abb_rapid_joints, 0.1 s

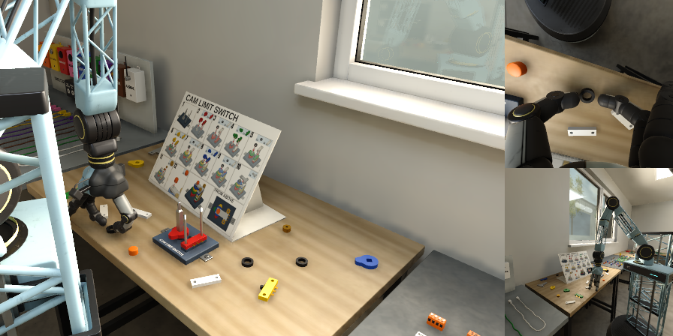R joints 50 33 18 141 -54 12 -20, 392 -223 13, 0 0 -100, 78 62 0, 29, tips 0 -27 158, 30 123 158, 0 25 160, -30 124 157. Torso joints 550. Camera -610 -166 636, 83 -37 -43, -39 -92 3
MoveAbsJ [50.0,33.1,17.7,141.1,-54.3,11.9,-19.7], vmax, fine, tool0;
g_MoveTo 28.8;
Set_thumb [0.0,-27.3,157.6];
Set_index [30.3,123.3,158.3];
Set_middle [0.0,24.8,160.1];
Set_ring [-30.3,124.4,157.1];
Set_torso [549.9];

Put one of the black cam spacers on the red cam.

MoveAbsJ [48.5,33.7,16.0,141.0,-55.2,11.0,-18.8], vmax, fine, tool0;
g_MoveTo 20.7;
Set_thumb [0.0,-22.3,157.6];
Set_index [30.3,124.6,157.4];
Set_middle [0.0,19.8,160.1];
Set_ring [-30.3,124.4,156.9];
